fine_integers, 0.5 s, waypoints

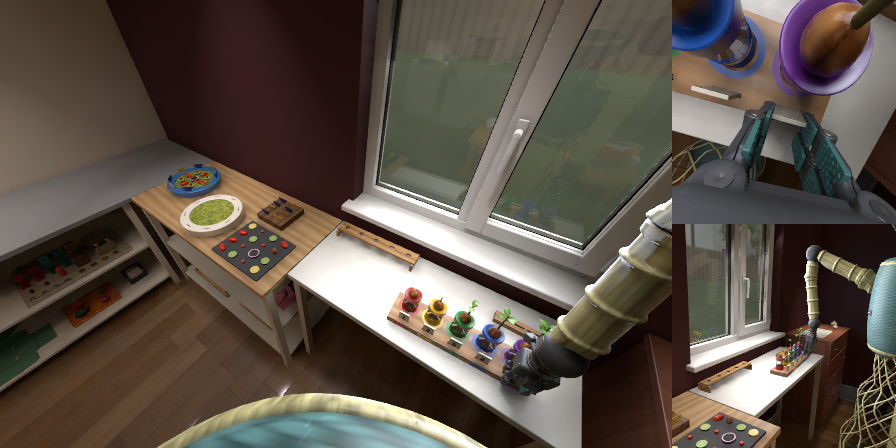R 490 -416 861, 12 -6 -99, -33 -94 2, 35. Base. Camera 131 16 1668, 73 17 -67, 23 -97 0
48952,-41556,86066,30499,-5200,1955,3471,0,0,0

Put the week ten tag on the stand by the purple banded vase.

49075,-41630,84938,30629,-5238,2077,2588,0,0,0
